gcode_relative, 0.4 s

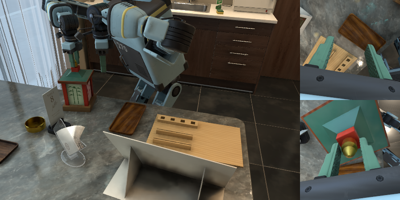R 385 -73 255, 0 0 -100, -80 -60 0, 34. L 381 237 356, 1 0 -100, -47 -88 0, 56. Base. Camera 808 1086 783, -53 -66 -53, -79 61 3

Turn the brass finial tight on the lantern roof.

T1 G91 G1 X0.0 Y0.0 Z0.0 A0.2 B0.4 C44.0 S34.0
